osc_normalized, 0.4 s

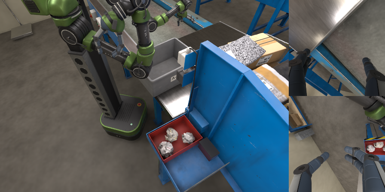R 328 -349 490, -26 -45 -86, 78 42 -46, 38, tips 0 -28 146, 12 27 147, -12 27 147. L 532 686 68, 33 34 -88, -94 6 -33, 126, tips 0 75 145, 12 -74 147, -12 -74 147. Camera 677 -814 888, -26 55 -79, 95 30 -10

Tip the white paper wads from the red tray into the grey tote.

[0.276, -0.304, -0.225, 0.013, 0.155, 0.408, 0.62, 0.000, 0.039, 0.005, 0.000, -0.033, 0.008, 0.000, -0.033, 0.008, 0.000, 0.000, 0.000, 0.000, 0.000, 0.000, -1.00, 0.000, 0.000, 0.000, 0.000, 0.000, 0.000, 0.000, 0.000, 0.000]
